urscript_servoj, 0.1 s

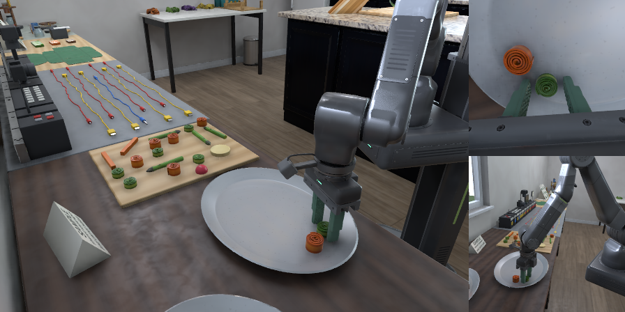R joints -52 52 96 0 32 42, 392 319 23, 0 0 -100, 17 -99 0, 44. Torso joints 452. Camera 631 793 461, -12 -87 -49, -99 15 -2
servoj([-0.9061, 0.8991, 1.6813, 0.0006, 0.5608, 0.7322])
rq_move(152)
set_torso([0.452])

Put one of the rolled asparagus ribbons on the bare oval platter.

servoj([-0.9055, 0.8909, 1.6820, 0.0006, 0.5681, 0.7316])
